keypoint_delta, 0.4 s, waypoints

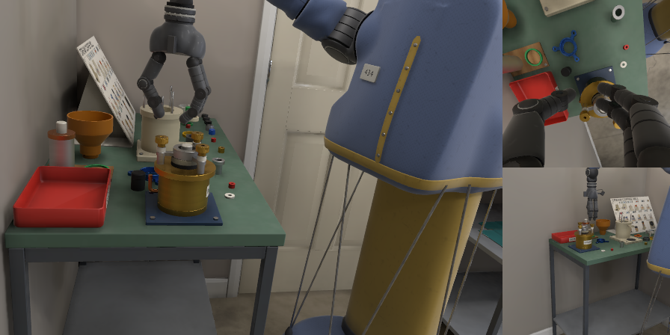R -138 207 891, 0 100 0, 99 0 -11, 36, tips 0 -30 176, 15 29 178, -15 28 178. Camera 400, 4 33 94, 99 -13 0

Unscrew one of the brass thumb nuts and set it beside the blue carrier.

R540494491515501537489500463t500499500i500500500m500501500
